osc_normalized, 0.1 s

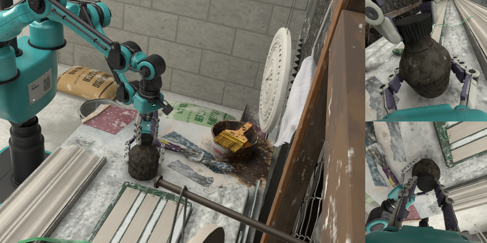R 716 -327 158, 0 0 -100, -56 -83 0, 46. L 721 -338 56, 30 -89 -34, -95 -32 0, 98. Camera 1082 -1419 994, -18 81 -55, 95 30 12

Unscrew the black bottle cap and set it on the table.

[-0.004, 0.000, 0.056, 0.000, 0.000, 0.000, 0.43, 0.000, 0.000, 0.000, 0.000, 0.000, 0.000, -0.52]
